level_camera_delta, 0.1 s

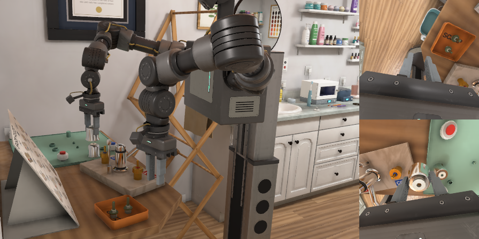R -337 402 1377, 0 100 0, -72 0 70, 47. L -52 389 897, 0 100 0, -71 0 71, 28. Base. Camera 550, 1 24 97, 100 -3 0

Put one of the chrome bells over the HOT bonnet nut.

R541483470500500499490 L500500500500500500501
